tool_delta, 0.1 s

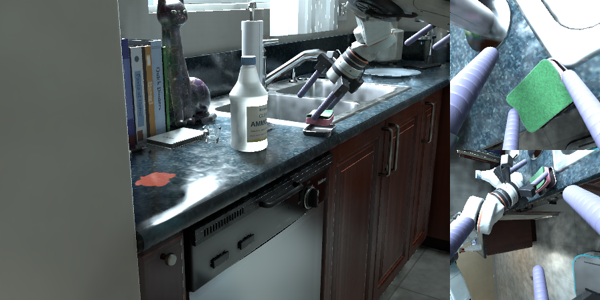R 522 90 1387, -83 50 -26, -4 41 91, 116. L 239 276 1339, -53 79 32, 79 31 53, 85. Camera 349, -1 28 96, 100 2 0

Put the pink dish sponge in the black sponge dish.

R500499500500500500500 L500499500500500500499
